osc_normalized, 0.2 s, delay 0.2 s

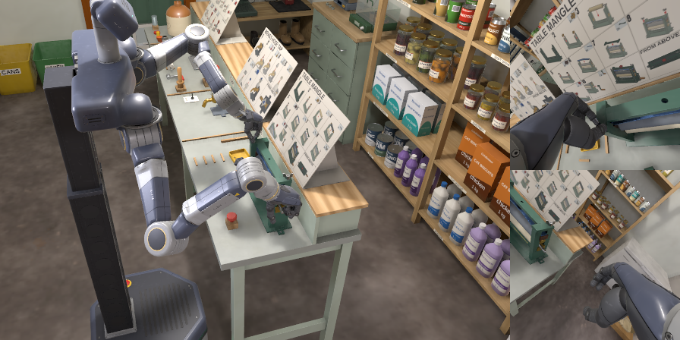R 429 -441 323, 0 0 -100, 97 26 0, 40, tips 15 20 124, 23 74 125, 6 75 125, -10 40 66, -21 39 59. L 505 83 242, 0 1 -100, -93 -36 0, 0, tips 26 -38 123, 16 -57 125, 7 -45 62, -10 -43 56, -22 -42 50. Base. Camera 48 -1355 1243, 25 75 -61, 96 -29 2

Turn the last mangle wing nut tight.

[0.002, 0.003, 0.000, 0.000, 0.000, 0.000, 0.17, 0.000, 0.000, 0.000, 0.000, 0.000, 0.000, 0.000, 0.000, 0.000, 0.000, 0.000, 0.000, 0.000, 0.000, 0.000, 0.000, 0.000, 0.000, -0.005, 0.001, -0.249, 0.99, -0.008, 0.002, 0.000, 0.001, 0.008, -0.002, 0.000, 0.000, 0.000, 0.000, 0.000, 0.000, 0.000, 0.000, 0.000, 0.000, 0.000, 0.000]
